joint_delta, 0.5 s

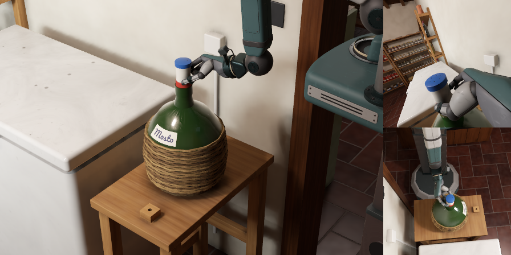R joints -14 59 127 -72 71, 561 162 1059, 49 71 -51, 82 -58 -1, 21, tips 19 23 124, 15 74 125, 6 44 63. Torso joints 883. Camera -583 1273 1958, 59 -58 -56, -71 -70 -2

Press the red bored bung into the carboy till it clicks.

R501504497494500500t500498500i501502500m500500500
